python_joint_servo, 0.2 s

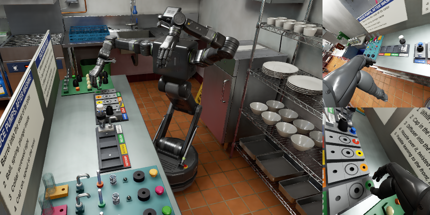R joints 83 91 -82 126 65 -59 42, 403 -381 990, 2 0 -100, 100 0 2, 22, tips 15 28 125, 24 65 125, 7 65 125, -10 40 66, -22 39 60. L joints 129 43 -83 103 92 -96 60, 437 165 1275, 0 0 -100, -100 0 0, 96, tips 15 12 123, 21 -106 124, 4 -106 125, -13 -107 122, -28 -104 102. Torso joints 307. Base. Camera 1510 761 1705, -75 -43 -50, -50 86 2
right.servo_j([1.447, 1.584, -1.434, 2.192, 1.133, -1.023, 0.735])
right.gripper.move(0.022)
right.move_thumb(0.015, 0.028, 0.125)
right.move_index(0.024, 0.065, 0.125)
right.move_middle(0.007, 0.065, 0.125)
right.move_ring(-0.010, 0.040, 0.066)
right.move_little(-0.022, 0.039, 0.060)
left.servo_j([2.245, 0.749, -1.453, 1.795, 1.598, -1.683, 1.048])
left.gripper.move(0.096)
left.move_thumb(0.015, 0.012, 0.123)
left.move_index(0.021, -0.106, 0.124)
left.move_middle(0.004, -0.106, 0.125)
left.move_ring(-0.013, -0.107, 0.122)
left.move_little(-0.028, -0.104, 0.102)
torso.move(0.307)
base.move(0.000, 0.000, 0.000)

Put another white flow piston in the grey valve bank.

right.servo_j([1.520, 1.770, -1.500, 2.219, 1.248, -0.971, 0.556])
right.move_index(0.024, 0.065, 0.126)
right.move_middle(0.007, 0.066, 0.125)
right.move_little(-0.021, 0.039, 0.060)
left.servo_j([2.251, 0.746, -1.451, 1.789, 1.600, -1.689, 1.045])
torso.move(0.305)
